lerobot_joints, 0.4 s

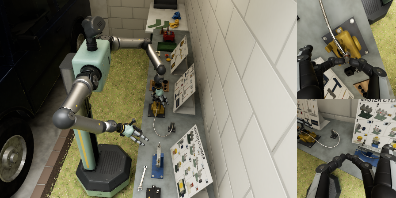R joints 16 102 -77 140 23 -15 151, 397 -298 243, 72 37 -58, 46 -89 0, 0, tips 0 -10 144, 23 93 137, 0 4 146, -23 91 138. L joints 79 34 -104 97 -71 -11 117, 497 171 114, 1 0 -100, -83 56 -1, 8, tips 0 15 129, 23 -88 140, 0 -11 131, -23 -89 139. Torso joints 919. Base. Camera 491 -1292 1398, -4 76 -65, 100 7 3
{"right_j1.pos": 16.3, "right_j2.pos": 102.0, "right_j3.pos": -77.5, "right_j4.pos": 140.5, "right_j5.pos": 23.0, "right_j6.pos": -14.8, "right_j7.pos": 150.6, "right_grip.pos": 0, "right_thumb_x.pos": 0.0, "right_thumb_y.pos": -10.2, "right_thumb_z.pos": 144.4, "right_index_x.pos": 23.0, "right_index_y.pos": 93.3, "right_index_z.pos": 137.0, "right_middle_x.pos": 0.0, "right_middle_y.pos": 4.3, "right_middle_z.pos": 146.5, "right_ring_x.pos": -23.0, "right_ring_y.pos": 90.6, "right_ring_z.pos": 138.1, "left_j1.pos": 79.2, "left_j2.pos": 34.4, "left_j3.pos": -103.8, "left_j4.pos": 96.6, "left_j5.pos": -70.8, "left_j6.pos": -11.4, "left_j7.pos": 117.2, "left_grip.pos": 6, "left_thumb_x.pos": 0.0, "left_thumb_y.pos": 14.5, "left_thumb_z.pos": 128.9, "left_index_x.pos": 23.0, "left_index_y.pos": -87.9, "left_index_z.pos": 139.7, "left_middle_x.pos": 0.0, "left_middle_y.pos": -11.1, "left_middle_z.pos": 130.6, "left_ring_x.pos": -23.0, "left_ring_y.pos": -89.1, "left_ring_z.pos": 139.0, "t1.pos": 918.8, "forward.pos": 0.0, "left.pos": 0.0, "turn_left.pos": 0.0}

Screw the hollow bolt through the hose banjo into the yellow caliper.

{"right_j1.pos": 16.4, "right_j2.pos": 102.2, "right_j3.pos": -77.5, "right_j4.pos": 140.6, "right_j5.pos": 23.0, "right_j6.pos": -14.8, "right_j7.pos": 150.7, "right_grip.pos": 0, "right_thumb_x.pos": 0.0, "right_thumb_y.pos": -8.7, "right_thumb_z.pos": 143.8, "right_index_x.pos": 23.0, "right_index_y.pos": 96.2, "right_index_z.pos": 134.4, "right_middle_x.pos": 0.0, "right_middle_y.pos": 0.0, "right_middle_z.pos": 144.7, "right_ring_x.pos": -23.0, "right_ring_y.pos": 90.8, "right_ring_z.pos": 138.6, "left_j1.pos": 83.7, "left_j2.pos": 33.6, "left_j3.pos": -110.6, "left_j4.pos": 98.2, "left_j5.pos": -66.4, "left_j6.pos": -8.9, "left_j7.pos": 69.1, "left_grip.pos": 0, "left_thumb_x.pos": 0.0, "left_thumb_y.pos": 11.5, "left_thumb_z.pos": 127.2, "left_index_x.pos": 23.0, "left_index_y.pos": -78.1, "left_index_z.pos": 145.0, "left_middle_x.pos": 0.0, "left_middle_y.pos": -4.9, "left_middle_z.pos": 127.3, "left_ring_x.pos": -23.0, "left_ring_y.pos": -78.4, "left_ring_z.pos": 144.7, "t1.pos": 917.9, "forward.pos": 0.0, "left.pos": 0.0, "turn_left.pos": 0.0}
